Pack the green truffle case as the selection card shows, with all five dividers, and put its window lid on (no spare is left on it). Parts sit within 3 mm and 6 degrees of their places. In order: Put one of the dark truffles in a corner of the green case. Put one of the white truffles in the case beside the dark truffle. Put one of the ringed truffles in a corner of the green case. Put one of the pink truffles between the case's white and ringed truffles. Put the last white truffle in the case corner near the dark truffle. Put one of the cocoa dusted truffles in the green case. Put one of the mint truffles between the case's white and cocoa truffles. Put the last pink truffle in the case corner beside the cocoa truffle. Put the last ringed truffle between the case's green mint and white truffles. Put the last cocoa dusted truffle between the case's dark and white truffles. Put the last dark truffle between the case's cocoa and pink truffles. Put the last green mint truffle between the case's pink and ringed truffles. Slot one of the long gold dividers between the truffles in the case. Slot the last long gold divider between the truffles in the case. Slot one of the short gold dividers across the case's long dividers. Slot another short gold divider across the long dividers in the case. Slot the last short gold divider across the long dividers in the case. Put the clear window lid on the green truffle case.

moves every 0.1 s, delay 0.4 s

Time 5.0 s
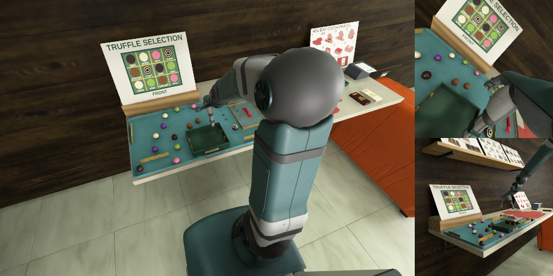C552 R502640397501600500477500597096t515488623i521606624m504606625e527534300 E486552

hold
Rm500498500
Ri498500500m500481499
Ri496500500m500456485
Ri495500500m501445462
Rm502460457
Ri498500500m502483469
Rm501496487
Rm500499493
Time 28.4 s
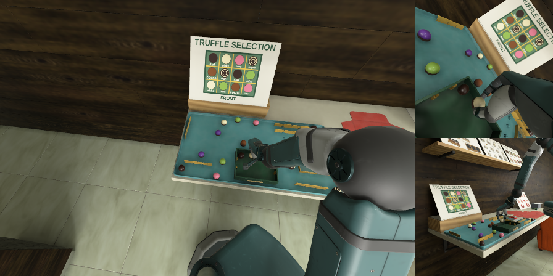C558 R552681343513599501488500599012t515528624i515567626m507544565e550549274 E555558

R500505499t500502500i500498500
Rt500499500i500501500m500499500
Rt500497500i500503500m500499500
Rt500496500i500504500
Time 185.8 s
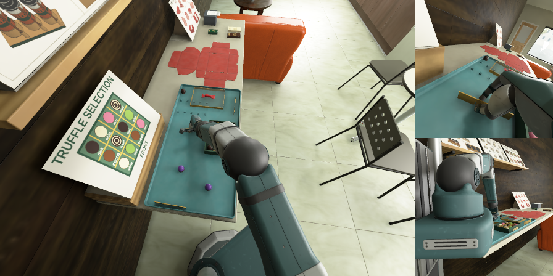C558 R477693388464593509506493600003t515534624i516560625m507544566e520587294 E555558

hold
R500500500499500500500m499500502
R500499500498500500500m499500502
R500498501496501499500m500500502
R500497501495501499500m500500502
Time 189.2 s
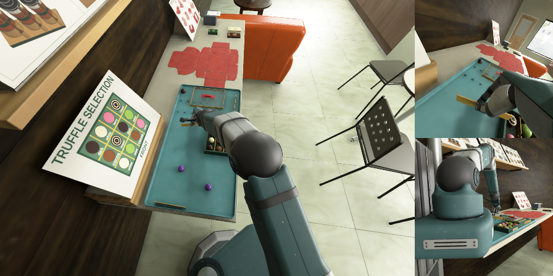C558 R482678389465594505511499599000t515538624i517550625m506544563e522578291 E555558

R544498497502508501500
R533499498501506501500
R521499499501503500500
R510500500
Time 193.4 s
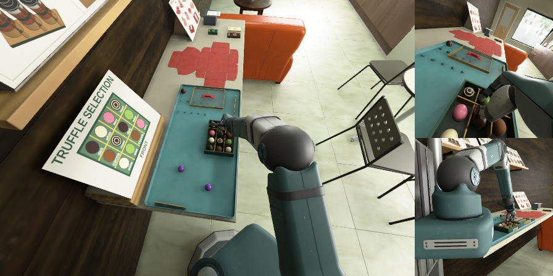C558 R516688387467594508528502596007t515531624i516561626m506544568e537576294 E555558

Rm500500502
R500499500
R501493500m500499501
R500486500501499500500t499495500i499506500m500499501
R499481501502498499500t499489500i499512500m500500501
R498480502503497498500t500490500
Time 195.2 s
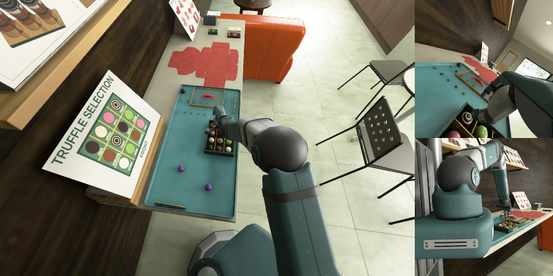C558 R508679396482591537497462592019t515523625i515571626m506544574e534576293 E555558

R498500502504498498500
hold
R500500500500500500500
hold
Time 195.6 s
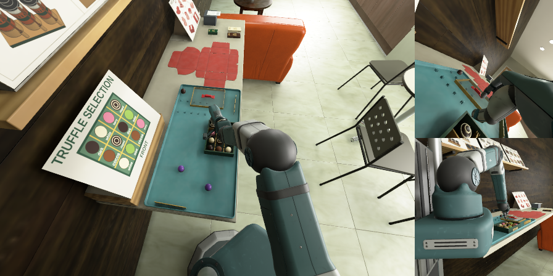C558 R505679400488585552484447583019t515523625i515571626m506544574e531581295 E555558

hold
R500504499
R500509499
R500512500
R500512500
R501508499
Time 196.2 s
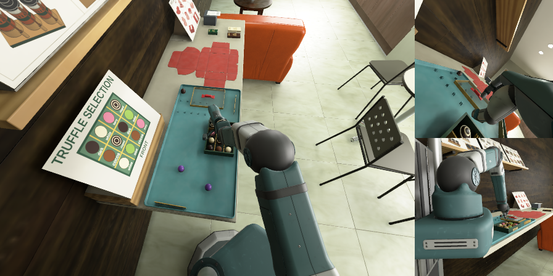C558 R505679401489584553482445582019t515523625i515571626m506544574e531582295 E555558

R502504497
hold
hold
hold
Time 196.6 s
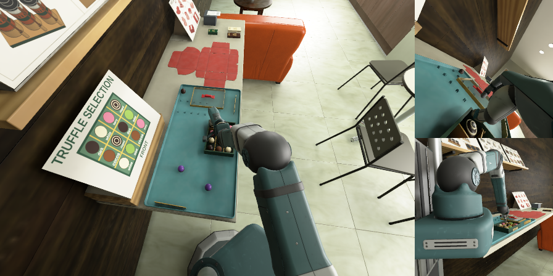C558 R504683401488584553482446582019t515523625i515571626m506544574e531585297 E555558

R500494501
R500488501499500500500
R499485502494500499500
R499484502489500498500
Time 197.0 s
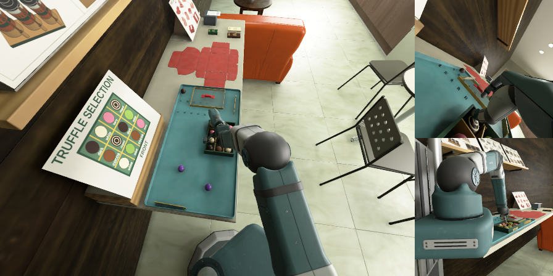C558 R505685400489584553483446582019t515523624i515571626m506544574e531586297 E555558

R499484502486500497500
R500486501485500496500
R501488497486500496500
R502491491489500497500
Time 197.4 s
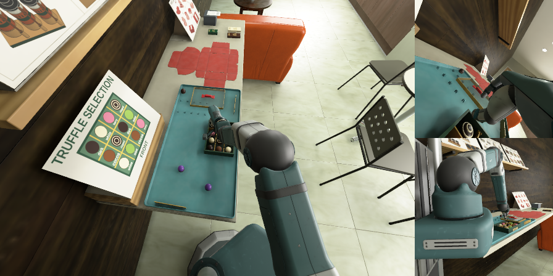C558 R505680401489587548482451585019t515523625i515571626m506544574e531582296 E555558

R505495480496500499500
R507501468503500501500
R510504458508500502500
R511506452510500502500
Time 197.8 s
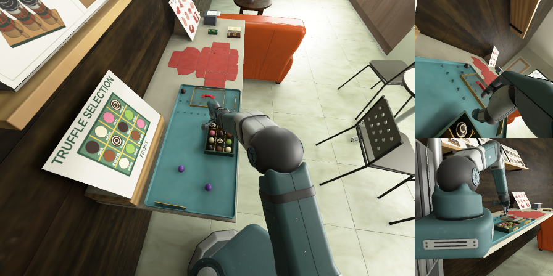C558 R505675399494595529480470593019t515523625i515571626m506544574e532576293 E555558

R512507449511500502500
R512507450511500503500
R511507454510500503500
R509506460508500502500
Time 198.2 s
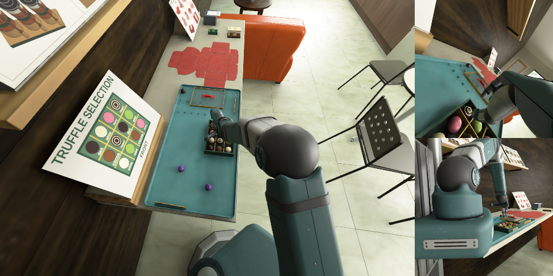C558 R508675384493593535480464591019t515523625i515571626m506544574e533567288 E555558

R506505472506500501500
R504503483504500501500
R502502492
hold
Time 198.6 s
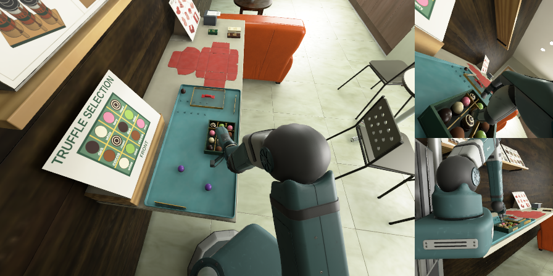C558 R513677364489586549482450585019t515523625i515571626m506544574e533563285 E555558

hold
hold
R497500502
R493501504500499500500
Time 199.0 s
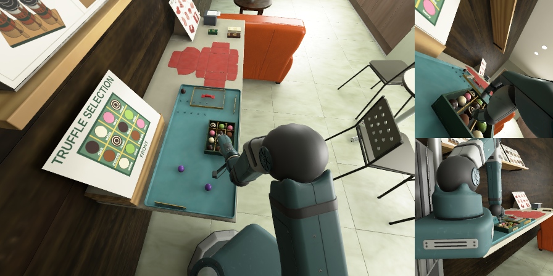C558 R514678357489584553483445582019t515523625i515571626m506544574e533564286 E555558

R490503506500498500500
R488504506500498500500
R491507504
R496511502500499500500
R499512501
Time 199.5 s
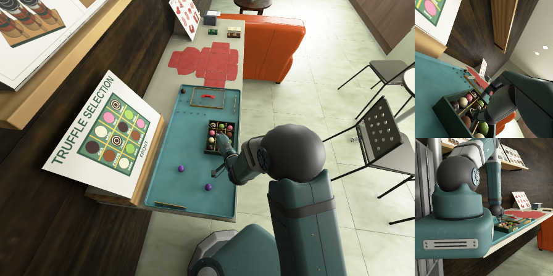C558 R512679359488584553482446582019t515523625i515571626m506544574e533564286 E555558

R501510500
R502506500500500500500
R503502501
hold
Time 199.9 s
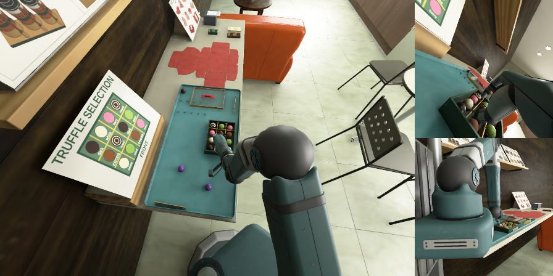C558 R509683360487584553480446582019t515523625i515571626m506544574e531568288 E555558

R501500500500500500500
hold
hold
R499493499
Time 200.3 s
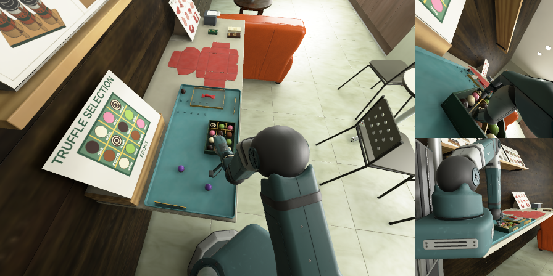C558 R510685361487584553481446582019t515523625i515571626m506544574e531570290 E555558

R499487499499500500500
R499484499494500499500
R499484500489500497500
R499485502486500496500
R499486502483500496500t500507500i500494500
R500488498482502498500t500503500i500497500
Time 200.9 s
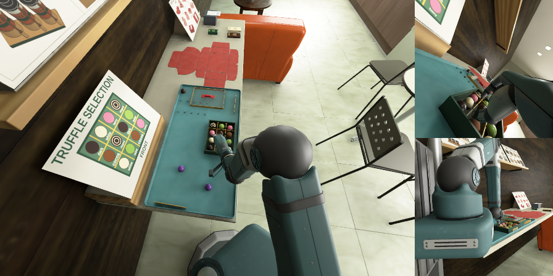C558 R510682360487584552480446582019t515523625i515571626m506544574e531568288 E555558

R502490494483504501500t500507499i500493499m500500498
R504496487486507504500t500505500i500494500m500499500
R506502482488509507500m500500501
R507506479489511508500t499503500i500496500m500500501
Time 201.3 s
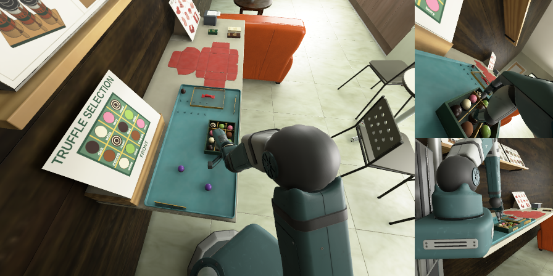C558 R509676360492594534478465591017t515524625i515570626m506544574e533557280 E555558

R506506479489512509500t500501499
R506506478489512509500t500505498i501494498m500500499
R506506479490512508500t500501500i500498500
R507506478490513507500t500504500i500495499m500500499
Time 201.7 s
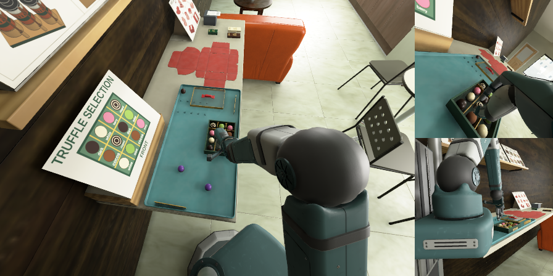C558 R511675354488598514489485598007t516531624i515562626m506543574e534552275 E555558

R507506478490513507500t500507498i501493498m500500497
R506506479490513507500t500500501i500502501m500500501
R506506480491512506500
R505504485493509504500
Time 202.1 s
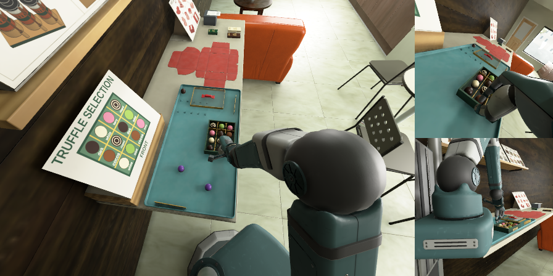C558 R513677344476597502509500600001t515535623i516557625m506544574e535550273 E555558

R503503490495506503500
hold
R501501499499501500500
hold
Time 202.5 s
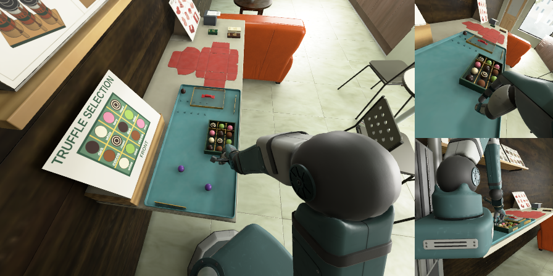C558 R515680335466594494527516595000t515536624i516557625m506543574e536548271 E555558

hold
B499500500
B493500500
B483500500
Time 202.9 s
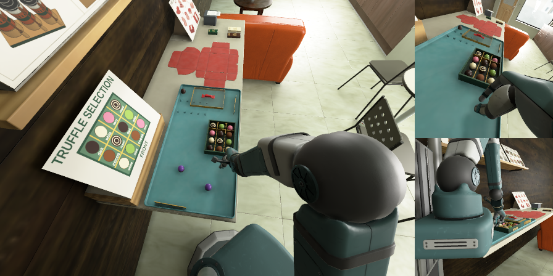C558 R516681332463593492532521592002t515535625i516559626m506544574e537548271 E555558

B471500500
B460500500
R499499499 B451500500
B443500499
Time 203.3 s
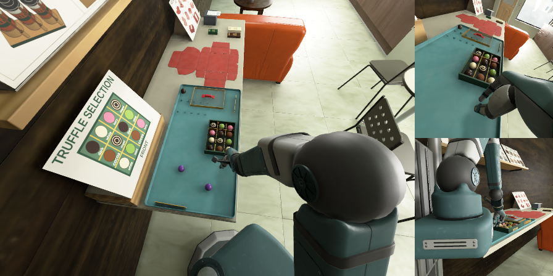C558 R515681332463592492532521592002t515535625i516559626m506544574e536548270 E555558

B438500499
B436500500
B437500500
B440500500
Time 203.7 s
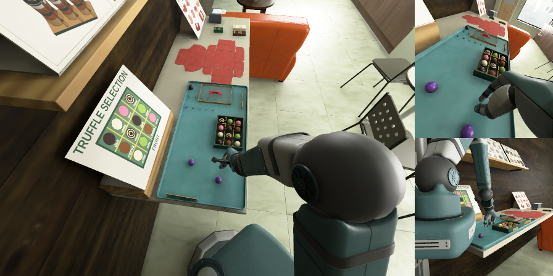C558 R515681332463592492532521592002t515535625i516559626m506544574e536548271 E555558

B445500500
B452500500
B461500500
B471500500
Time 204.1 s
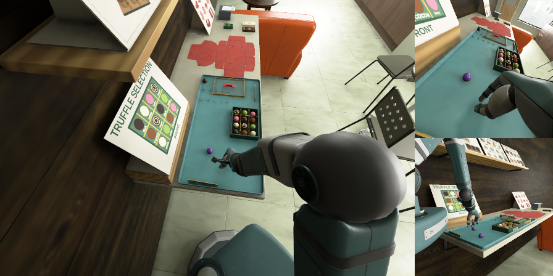C558 R516681332463593492532521592002t515535625i516559626m506544574e537548271 E555558

B483500500
hold
hold
hold
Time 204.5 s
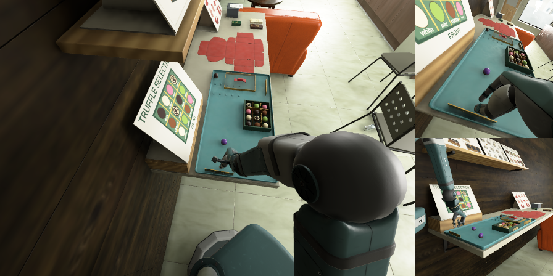C558 R516681332463593492532521592002t515535625i516559626m506544574e537548271 E555558

hold
R499503500
R500508501
R499515501
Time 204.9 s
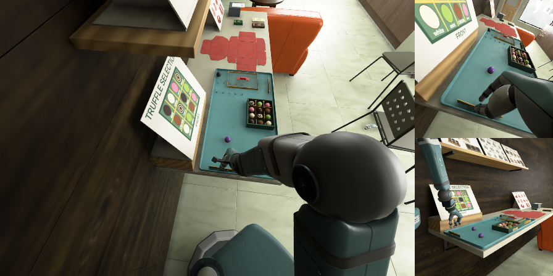C558 R516681332463593492532521592002t515535625i516559626m506544574e537548271 E555558

R498519500
R498519500
R500515500t500506500i500494500
R500510500
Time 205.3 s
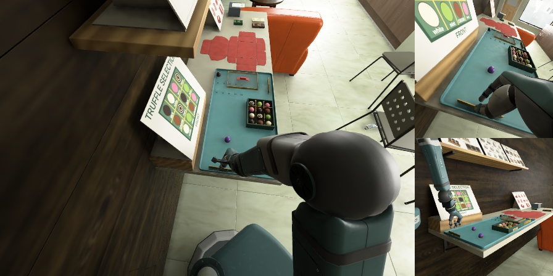C558 R516682332463593492532521592002t515535625i516559626m506544574e536549272 E555558

R500507500t500506499i501493499
Rt500503499
Rt500506498i501493498m500500499
Rt501511496i502489496m500500497
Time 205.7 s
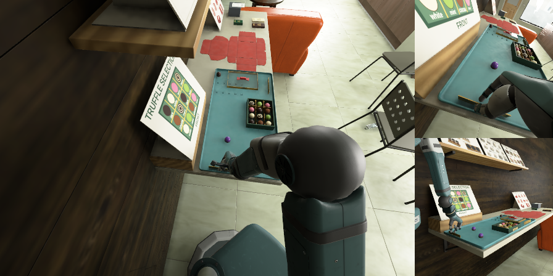C558 R515690332463592491532521592000t515536625i516558626m506544574e535554278 E555558

Rt501512496i502488496
Rm500500497
Rm500500497
Rm500500497
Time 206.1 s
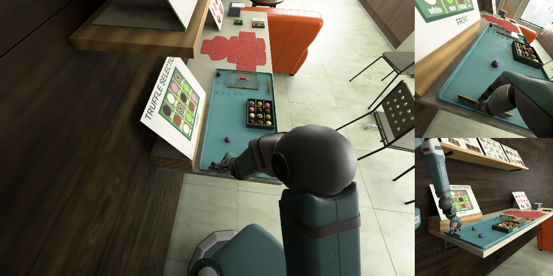C558 R515692332463592492532521592000t515539624i516553626m506544574e535556279 E555558

R501500500m500500497
hold
Rm500500497
hold
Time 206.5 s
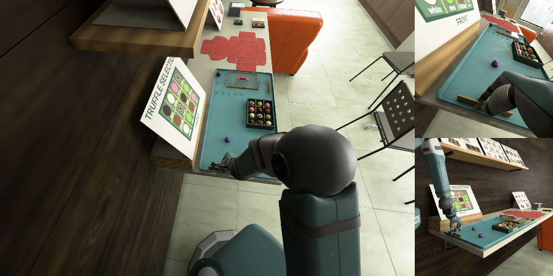C558 R515692332463592492532521592000t515541624i517552626m506544570e535556279 E555558

Rt502511496m500500497
R500497500
R500491499
R500483499m500501498
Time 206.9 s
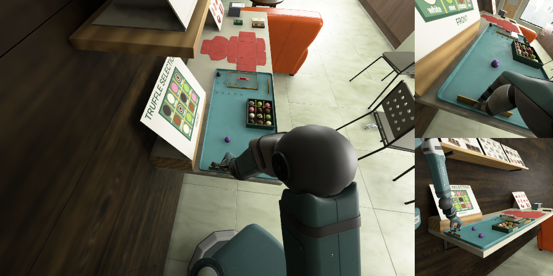C558 R515692332463592492532521592000t515541624i517552626m506544567e535556279 E555558

R500475500
R501473504501500500500
R501478511502500500500
R502486522504500500500
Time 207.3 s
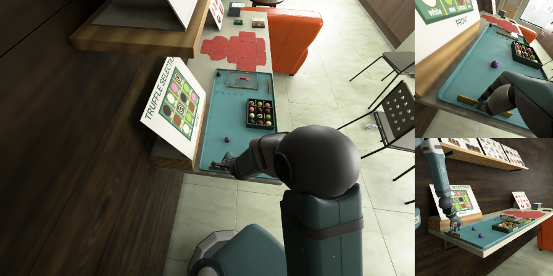C558 R515690332463592492532521592000t515541624i517552626m506544564e535554278 E555558

R503494535506500500500
R504498544508501500500
R505498548509501500500
R506498549509501500500
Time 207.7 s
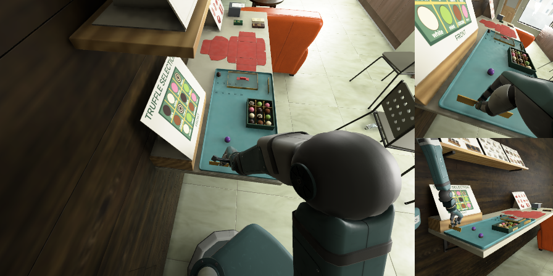C558 R515680335463593494532519593000t515541624i517552626m506545563e537548272 E555558

R506499549509500500500
R506499547509500499500
R506499543509500499500
R505499534508500500500
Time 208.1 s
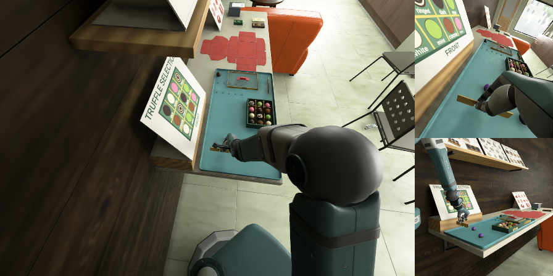C558 R517678353463593503533510594000t515541624i517552626m506545563e538553277 E555558

R504499523505500500500
R502499512503500500500
hold
R501500501
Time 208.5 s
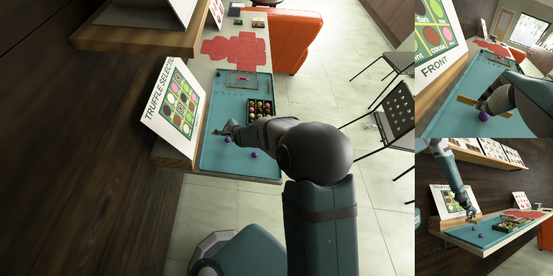C558 R519678374464592515533498594000t515541624i517552626m506545563e539561284 E555558

hold
hold
B503500500
B512500500
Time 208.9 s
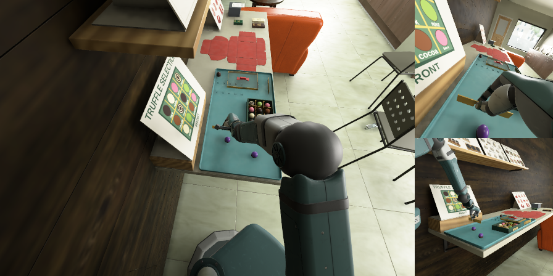C558 R520677380464591519533493594000t515541624i517552626m506545563e539564287 E555558

B525500500
B537500500
B547500500
B555500501
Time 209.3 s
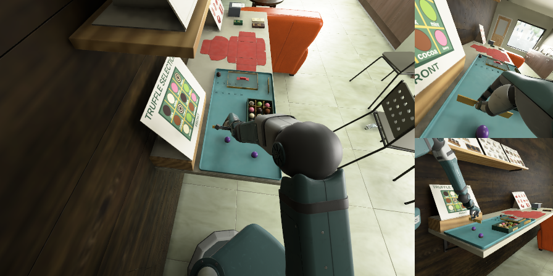C558 R520677381464591520533493594000t515541624i517552626m506545563e540564287 E555558

B561500501
B563500501
B562500500
B557500500
